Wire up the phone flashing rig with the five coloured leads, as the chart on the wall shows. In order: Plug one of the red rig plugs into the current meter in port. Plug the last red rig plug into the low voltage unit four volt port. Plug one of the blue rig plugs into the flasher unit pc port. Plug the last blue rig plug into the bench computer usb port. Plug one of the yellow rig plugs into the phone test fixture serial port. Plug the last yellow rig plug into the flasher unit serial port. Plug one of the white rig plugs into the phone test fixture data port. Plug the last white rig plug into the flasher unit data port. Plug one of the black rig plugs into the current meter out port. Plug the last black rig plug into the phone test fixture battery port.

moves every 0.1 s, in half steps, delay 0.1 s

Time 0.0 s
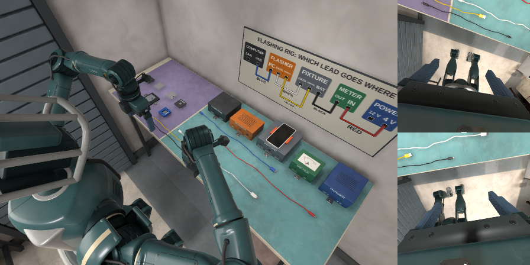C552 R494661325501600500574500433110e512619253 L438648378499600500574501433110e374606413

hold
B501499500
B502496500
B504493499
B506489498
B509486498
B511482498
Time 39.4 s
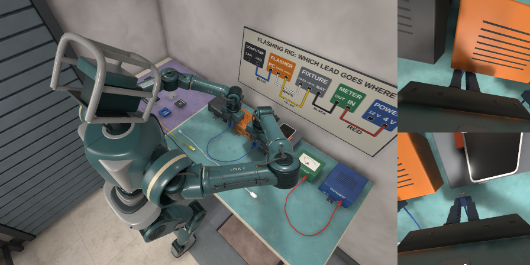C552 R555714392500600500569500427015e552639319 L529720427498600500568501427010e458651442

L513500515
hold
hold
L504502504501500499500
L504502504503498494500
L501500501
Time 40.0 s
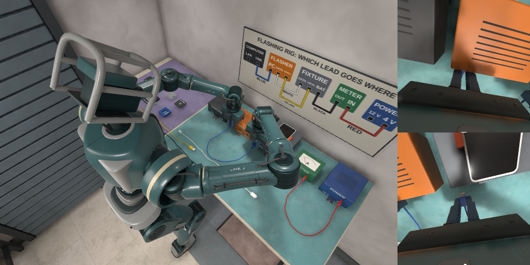C552 R555714392500600500569500427015e552639319 L529720427498600499568501427010e458651442

L499500499
hold
hold
hold
L497500497500500500511
hold
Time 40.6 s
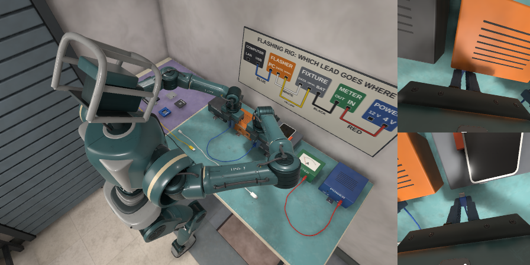C552 R555714392500600500569500427015e552639319 L529720427500600500569500427010e457650443

hold
hold
R493500507 L496494504
R479500522 L488480508
R460500542 L474470519500496500500
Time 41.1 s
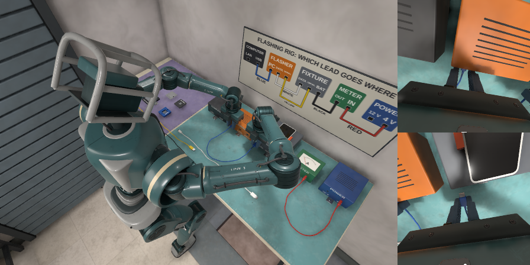C552 R555714392500600500569500427015e552639320 L528720427500600500569500427021e456650444

R445500558 L456466535500492500500
R436498569 L438474551499490501500
R433498572501500499500 L426484561499490501500
R433500572e479496575 L420494570500490500500
R433500572e473494578 L420496573500488500500
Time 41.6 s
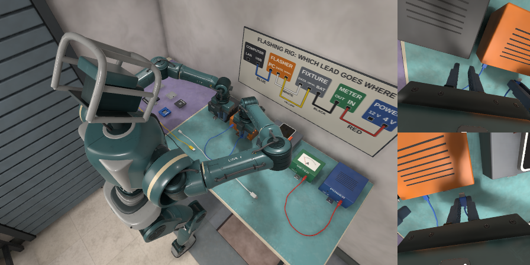C552 R538714409500600500569500427015e548639340 L513713439500600500574500433021e439644460

R433498572 L419496571499488501500
R433498572 L419496571500488503500
R440500562 L419496571501488501500
R454500550 L419496571500488500500e412490531
R472500531 L428496563500490500500e421492523
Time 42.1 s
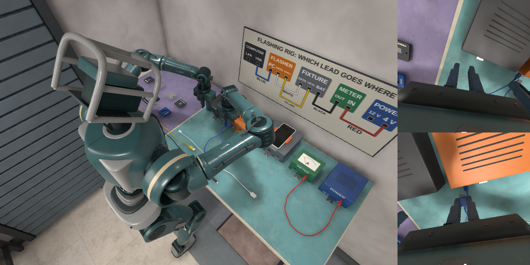C552 R523714426500600500569500427015e541639356 L493712456500600500580500441021e421643470

R487500512 L445496550500492500500e443496514
L466498531500494503500
hold
L497500503
hold
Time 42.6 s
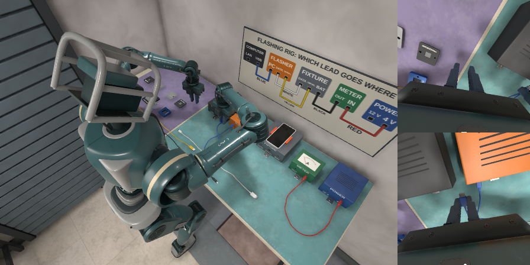C552 R519714430500600500569500427015e538640360 L480711467500600500584500446021e407641474

hold
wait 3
R494502511
R485504525
R477512537
R475520541
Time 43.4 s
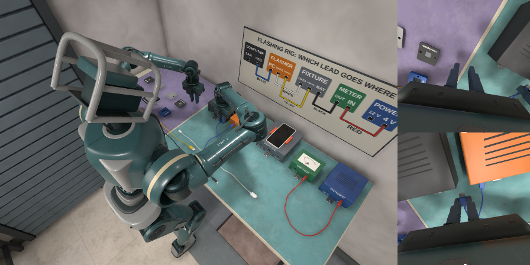C552 R517714432500600500569500427015e537640362 L480711467499600500584500446021e408641474

R478524536500498500500
R485520525
R492512512500500500500
hold
hold
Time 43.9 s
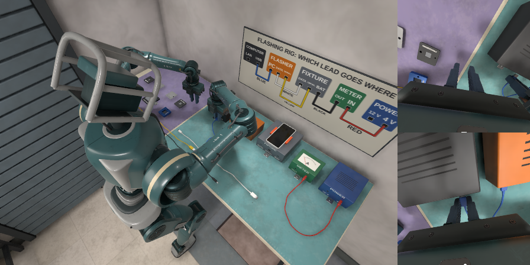C552 R512719440500600500569500428015e531645370 L480711467499600500584500446021e408641474

hold
R504498502
R507498505
R510500508
R511500509
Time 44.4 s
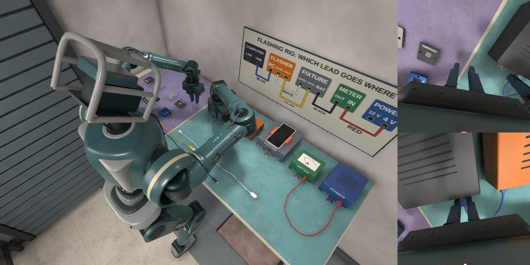C552 R514719441500600500569500428015e530645370 L480711467499600500584500446021e408641474

R509500510
R512498511
R512498511
R512498511
R514498512
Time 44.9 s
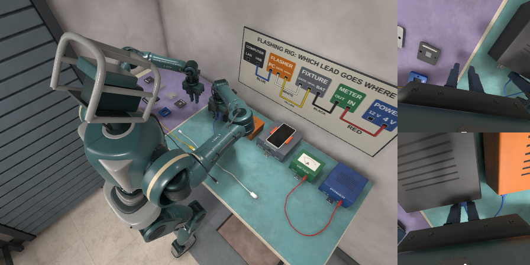C552 R515719442499600498569500428015e529646371 L480711467500600500584500446021e408641474

R516498512
R516498512
R511498509
R514498512
R516498512
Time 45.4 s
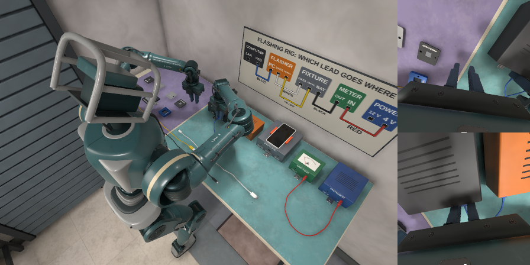C552 R515719443499600498569500428015e529646372 L480711467500600500584500446021e408641474

hold
hold
R504500504501500499500
R507500505504502496500
R504498502
R500498497
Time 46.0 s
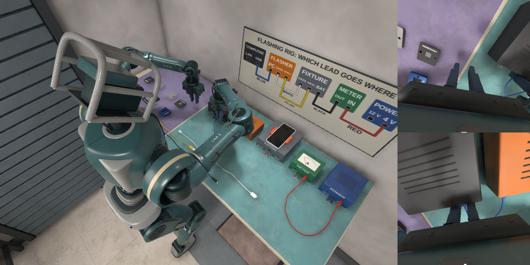C552 R515719443499600499569500428015e529646372 L480711467500600500584500446021e408641474

hold
hold
hold
R500500500500500500500
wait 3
R499500499500500500511
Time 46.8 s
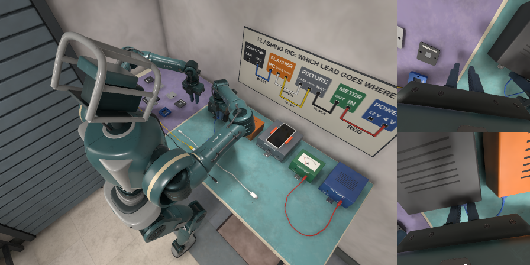C552 R515719443500600500569500428015e529646371 L480711467499600500584500446021e408641474

hold
hold
hold
R499494499500502500500 L493500501501498499500
R496484493500506500500 L477500505501492499500
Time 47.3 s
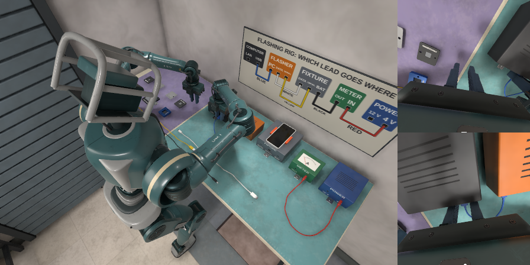C552 R515719442500600500569500428026e529646371 L480711467500600500584500446021e408641474

R491474487500510500500 L457502509500482500500
R484468479500518500500 L437502514500474500500
R477472472500528500497 L423502516500470500500
R472482463499534499500 L417502516500468500500
R470494457497538500500 L416504517500466500500
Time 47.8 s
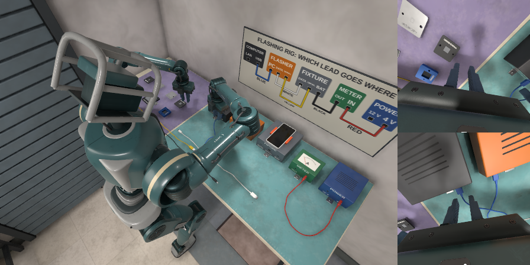C552 R511713437500600501556500417023e532641367 L465712470500600501593500464021e394641475

R470498457499540501500 L417504519500466500500
R470500457499540501500 L417502519500466500500
R467502457500538500500 L418502517499466501500
R468502456500538500500 L417502519499468501500
R470502457499540501500 L417504519500468500500
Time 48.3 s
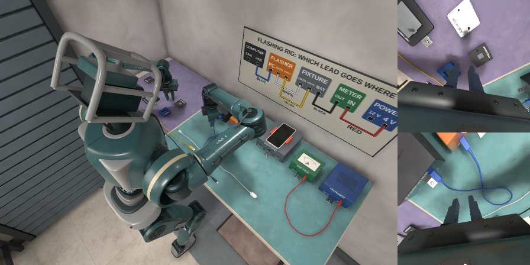C552 R503712426500600500523500403023e536637362 L443712474500600500600500495021e371644472

R470500457499540501500 L417504519500466500500
R467500457499540501500 L418502517499466501500
R468500456499540499500e502480490 L418502517500468503500
R470502457499538499500e502478490 L417502519501468501500
R470500457500538500500 L416502517500466500500
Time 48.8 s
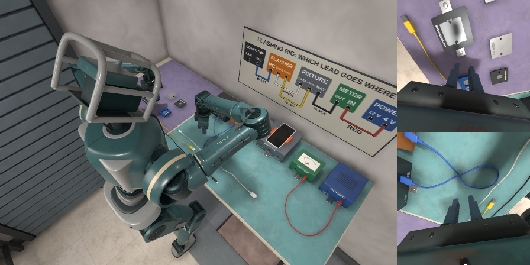C552 R494713414501600500486500401023e538633358 L421713479500600500597500526021e351647462

R470500457499540501500 L416502517500466500500
R470502457499540501500 L418504517500468500500
R470502457499540501500 L417504519500468500500
R468500456499540499500 L417502519499466501500e456518445
R467500457499538499500 L416502517500466503500e460518447
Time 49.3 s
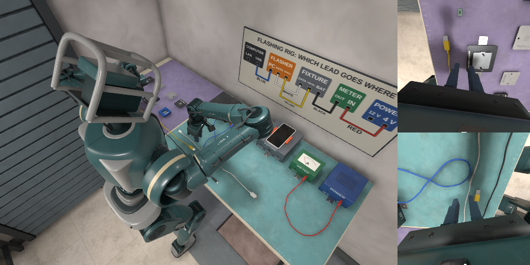C552 R486713403500600500452500412023e538630356 L398714483500600500584499554021e335650447

R471500462500536500500 L424504515501470501500e467514452
R477500469499528501500 L440504511500476500500e478510464
R486500478499520501500 L460500509500484500500
L481500506
R499502499500502500500
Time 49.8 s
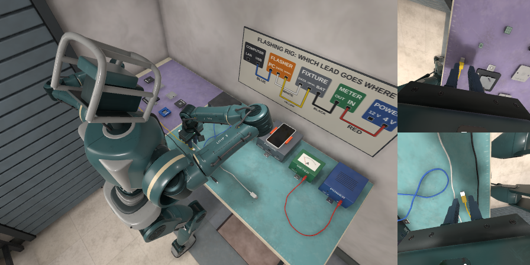C552 R480713395500600500431500428023e538628357 L382714486500600500570500571021e327654436

hold
hold
hold
R495512507 L505512493500498500500
R489528515 L511526488500496500500
R486542518 L515542484500496500500
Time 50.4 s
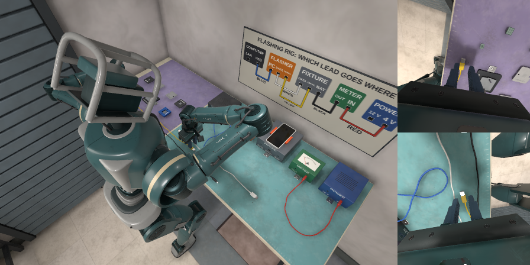C552 R479715396500600500431500428023e537628357 L383716485500600501570500572021e327654436

R489548518 L515548484499496499500
R491544514 L511544488
R494534508 L506534492500498500500
R498522504501500499500 L502522496
R499512501 L501512499
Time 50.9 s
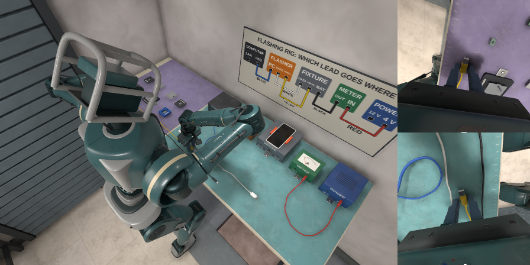C552 R477726399500600500431500428023e534636364 L386727482500600500568500574021e328652438

R500506500 L500506500
hold
hold
R500502500500500500477 L500502500500500500478
hold
R499500499499500501500
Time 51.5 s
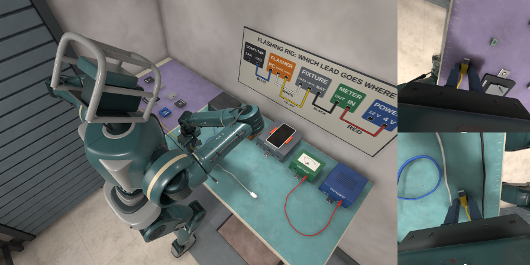C552 R477726400501600501431501428018e534637365 L386727482500600500568500574020e328652439

hold
hold
hold
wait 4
R500482500 L499482501e496506493
R500462500 L499462501e496512490
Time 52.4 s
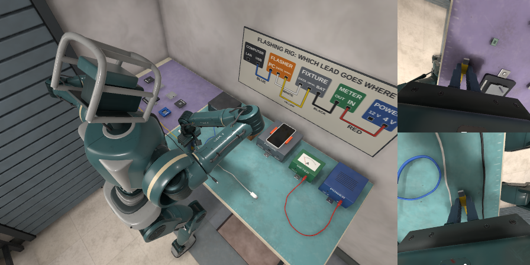C552 R477726399500600500431500428013e534637365 L386727482500600500568500574013e328652439

R500438500500494500500 L500438500500506500500
R500426500500488500500 L501424499500514500500
R500426503500480500500 L500424497500522500500
R497436503500474500500 L500432497500528500500
R497448503500470500500 L503446497499532501500
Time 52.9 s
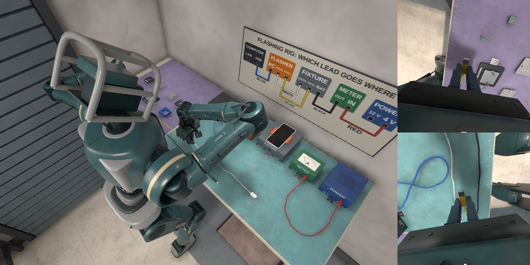C552 R477711400500600500437500422013e535628361 L386711482500600501574499567013e327654436

R497458503500468500500 L503458497499534501500
R498470504500468500500e496484496 L503468497500534500500e504506504
R498478504500470500500 L503476497500532500500
R497486503500476500500 L503484497500526500500
R499492501500482500500 L503492497500520500500
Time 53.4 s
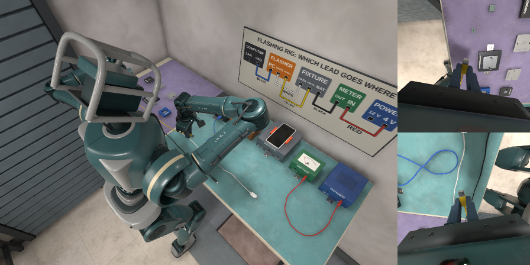C552 R476700400500600500462500408013e535623359 L386700481500600500591500542013e327654436

hold
L500500500500504500500
R499500501500500500500
hold
R500500500
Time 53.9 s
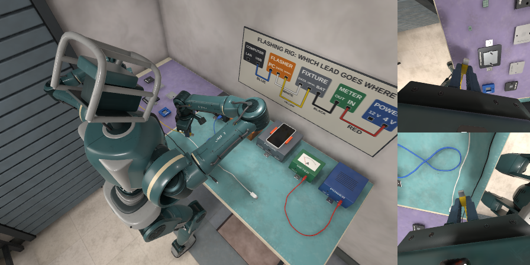C552 R476699401500600500470500405013e535623359 L387699481500600500594500533013e327654436

B500497500
B500491500
B501484499
B501478499
B500473498
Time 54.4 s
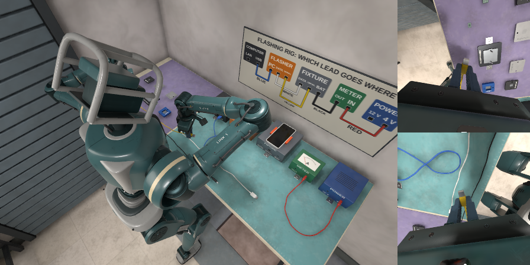C552 R478699398500600500469500405013e537623356 L389700479501600500594499533013e330654434

B500469498
B501467498
B501465499
B500465499
B500466498
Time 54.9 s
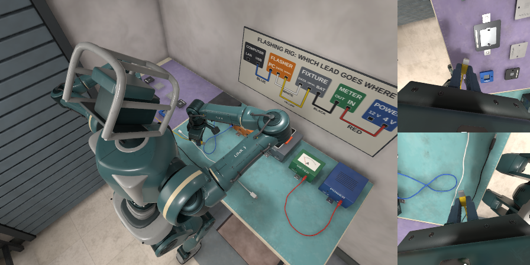C552 R490699386500600500469500405013e549623344 L402699467500600500595500532013e342654423

B501469498
B501473498
B500477499
B500482499
B500488500
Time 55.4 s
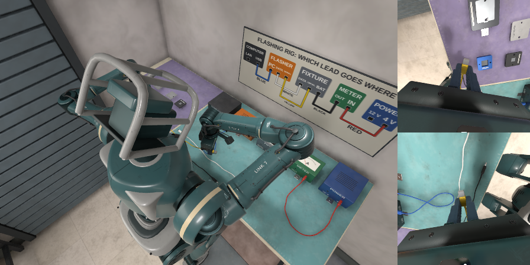C552 R502699375500600500468500405013e560623332 L414699456500600500595500532013e354654413

hold
hold
hold
hold
hold
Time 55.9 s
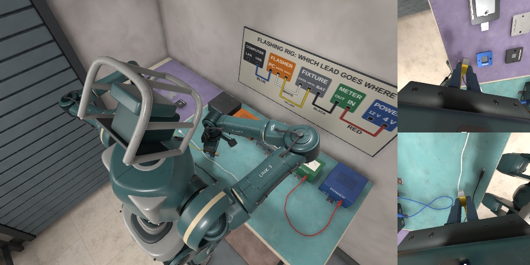C552 R504699373500600500468500405013e562623330 L416700454501600500595500532013e356654410

hold
hold
R511502500500494500500 L520502492500506500500
R527506500500488500500 L544506483500512500500
R543510499500482500500 L572510474500520500500
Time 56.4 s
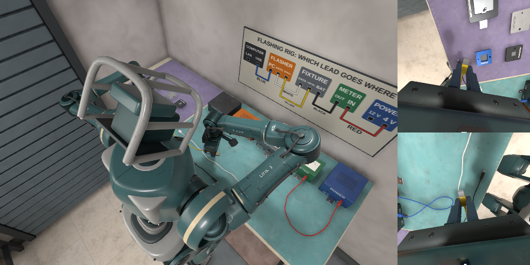C552 R505699373500600500471500404013e563623329 L419700453501600500596499529013e356653411

R552512500500476500500 L589512469500526500500
R558512501500474500500 L599514465500528500500
R558514501500474500500 L600514464500528500500
R558514501500474500500 L599512465500526500500
R557512499500474500500 L599512465499526499500
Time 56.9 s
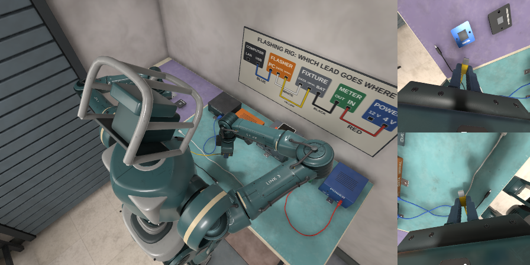C552 R520703373500600500493500400013e569627321 L443703445500600500600500506013e368648427

R558512498500474500500 L599514465499528499500
R558512501500474500500 L599514465499528499500e597480554
R558512501500474500500 L600512464500528500500e601480550
R558514501500474500500 L599510465501528499500e603482541
R557514499500474500500 L598514464500528497500e605488531
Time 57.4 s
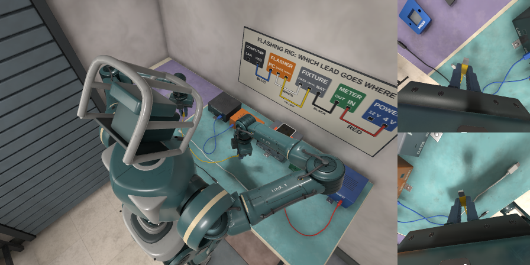C552 R536706372500600500517500401013e574631312 L470707436499600500598501480013e393643443

R558512501501474499500 L599512465499528499500
R558512501501474499500 L598512464500528500500
R558514501500474500500 L598512464500528500500
R558512501500474500500 L598512464499528499500
R558512501500474500500 L599512465500526497500
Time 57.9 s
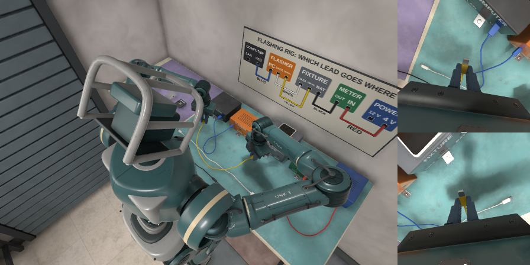C552 R551710372500600500540500408013e576635305 L496710427499600500590501456013e423642448

R557514499501474499500 L599514465500526497500e605502481
R557514499501474499500e503508486 L600512464501528499500
R558512501500472500500e503506486 L599512465501528499500
R558510501500474500500e502504493 L595512467499526499500
R547510500500480500500e502508493 L576512473499522499500
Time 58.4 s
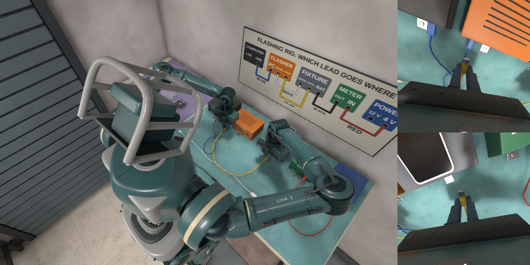C552 R567713372500600500562500421013e578638301 L523714418500600500576500435013e451643443

R533506500501484499500 L555508479501516499500
R516502499 L529502490501508499500
R504500502500498500500
hold
hold
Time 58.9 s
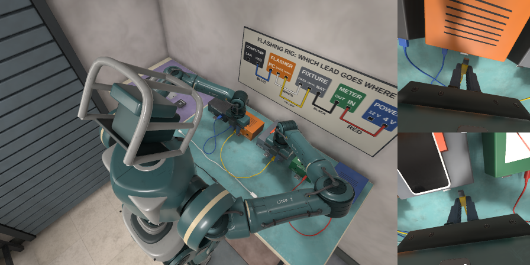C552 R573714372500600500569500427013e578639300 L533715414500600500569500427013e463646437

L500500500
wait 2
L510502490
L521506481
L532516473
L537522469
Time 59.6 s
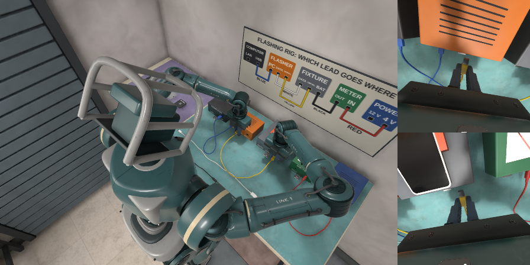C552 R572714372500600500569500427013e578639300 L535716412500600500569500428013e465646435

L531524474
L522520482
R500500500 L512512492
L504504499
hold
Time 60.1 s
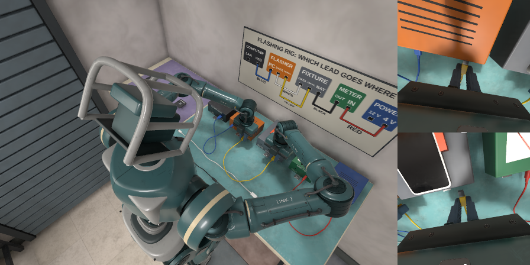C552 R572714372500600500569500427013e578639300 L542721407500600500569500428013e473650430

hold
L501500501
L505500506
L508500509
L510498510
L511500509
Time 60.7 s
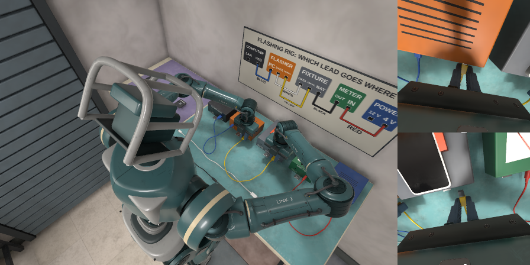C552 R572714372500600500569500427013e578639300 L543721408500600500569500428013e473650429

L512500510
L511500512
L510500510
L511500512500500497500
L511500512
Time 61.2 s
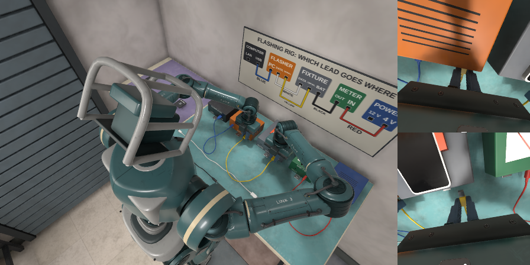C552 R572714372500600500569500427013e578639300 L544721409499600499569500427013e474650428

L512500513
L514500515
hold
L510500510
L512500513
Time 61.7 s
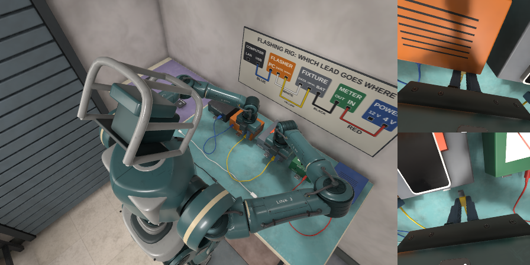C552 R572714372500600500569500427013e578639300 L545721410499600499568500427012e475651428

L514500515
hold
L515500516
hold
hold
L504502504501500499500
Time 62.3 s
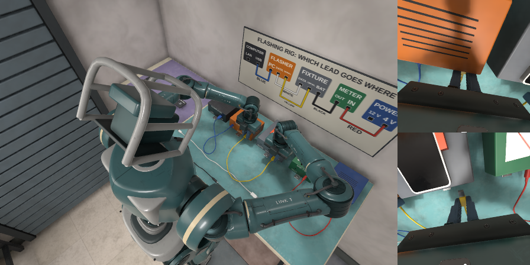C552 R572714372500600500569500427013e578639300 L545721410498600498568500427012e475651427

L505500506503500494500
L503500503
L500500500
L500500500501498499500
hold
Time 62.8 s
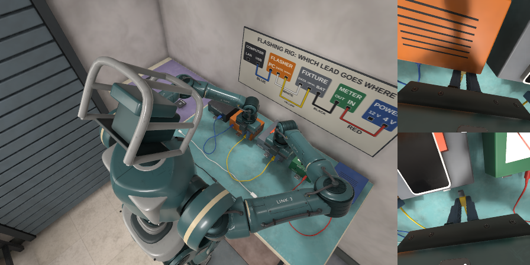C552 R573714372500600500569500427013e578639300 L545721410500600499568500427012e474651428

hold
L497500500
hold
hold
L496500498500500500511
hold
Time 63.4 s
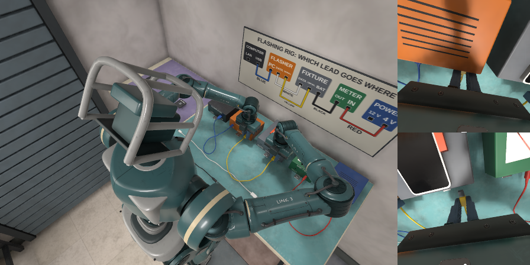C552 R573714372500600500569500427013e578639300 L545721410501600500569499427012e474651429

hold
hold
R499500501 L500498500
R493502510 L497488500501498501500
R484504521 L492476500501494501500
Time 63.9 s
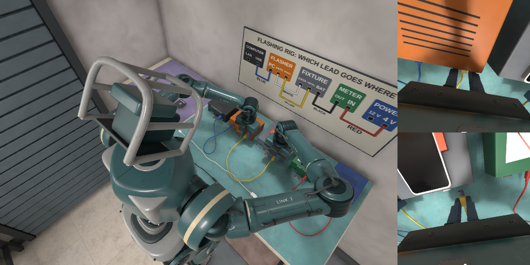C552 R572714373500600500569500427013e578639300 L545721410500600500569500427023e474650429

R476514533 L480468502500488500500
R473520539500498500500 L469466505499482501500
R479522533 L460474507499478501500
R485520522 L459482508500476500500
R494512511 L464490509500480500500
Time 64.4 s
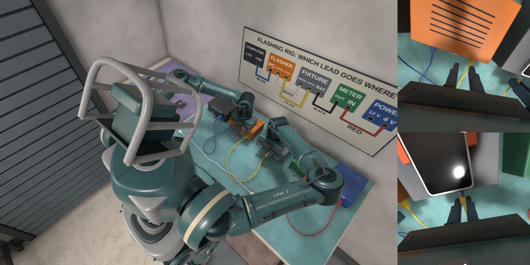C552 R567718380500600500569500428013e576642309 L538713411500600500577500437023e468646433

L473494506499484501500
L484496504
hold
L500500500
hold
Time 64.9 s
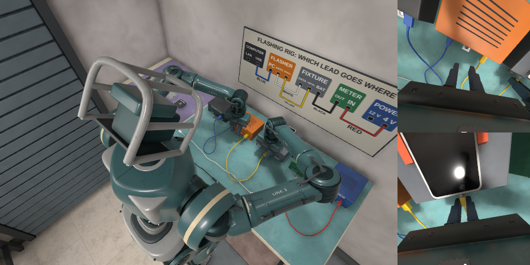C552 R566720382500600500569500428013e576642310 L532712412500600500584500446023e463644437

hold
R500500503
R504502507
R508502509
R511500509
R511500509
R512502510
